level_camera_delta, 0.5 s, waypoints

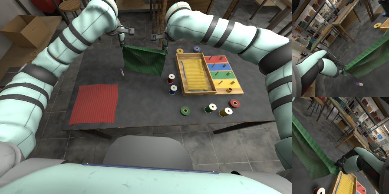R 90 363 441, 0 100 0, 3 0 100, 0, tips 11 40 102, 18 41 105, 1 45 105. L -110 342 446, 0 100 0, -3 0 -100, 0, tips 11 -41 102, 19 -43 106, 2 -41 104. Base. Camera 582, -1 90 44, 100 1 0

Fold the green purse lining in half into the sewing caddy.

R498533469500500500500t507527483i496476485m503489494 L498534468t506474484i495525486m502508495 B500500500
